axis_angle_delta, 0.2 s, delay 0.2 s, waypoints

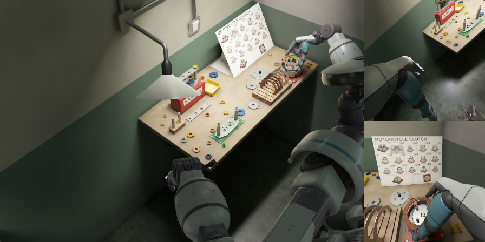R 650 -683 109, 10 47 -87, 92 -38 -9, 78, tips 21 -11 152, 22 121 155, 9 55 84. L 443 449 235, -25 4 -97, -95 17 25, 119, tips 22 14 152, 30 -130 154, 6 -130 154. Base. Camera -99 938 1428, 50 -46 -73, -73 -69 -6

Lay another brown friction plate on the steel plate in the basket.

right position: 0.1 -0.7 -0.9; rotation: 0.63 -0.73 -0.26 0.5; gripper: 6.3; thumb: 0.0 0.6 0.1; index: 0.0 0.0 0.0; middle: 0.0 0.0 0.0
left position: 0.0 0.1 0.0; rotation: -0.33 0.94 0.09 0.6
base: 0.0 0.0 0.0
